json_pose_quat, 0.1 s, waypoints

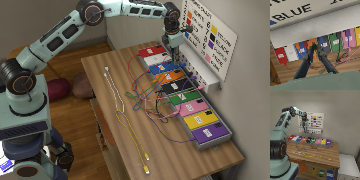R 732 135 184, 19 2 -98, 10 -100 0, 15. Base. Camera 240 -873 1087, 19 68 -71, 96 -28 -1
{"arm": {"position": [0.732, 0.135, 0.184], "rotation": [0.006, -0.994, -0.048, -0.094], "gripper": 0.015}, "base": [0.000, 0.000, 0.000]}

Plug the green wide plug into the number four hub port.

{"arm": {"position": [0.751, 0.137, 0.183], "rotation": [0.008, -0.994, -0.047, -0.094], "gripper": 0.000}}
